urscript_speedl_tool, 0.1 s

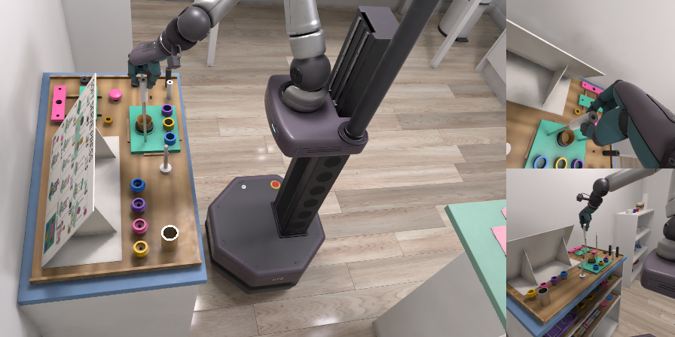R -147 843 870, -3 100 1, -100 -3 6, 5, tips 15 33 124, 15 61 125, 7 45 63, -10 43 56, -22 42 51. Base. Camera 1116, 14 79 59, 98 -17 0

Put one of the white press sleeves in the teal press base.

speedl(in_tool([-0.002, 0.000, 0.025, 0.00, 0.00, 0.00]), a=5)
rq_move(255)
set_thumb([0.000, 0.000, 0.000])
set_index([0.000, 0.000, 0.000])
set_middle([0.000, 0.000, 0.000])
set_ring([0.000, 0.000, 0.000])
set_little([0.000, 0.000, 0.000])
set_base([0.000, 0.000, 0.00])
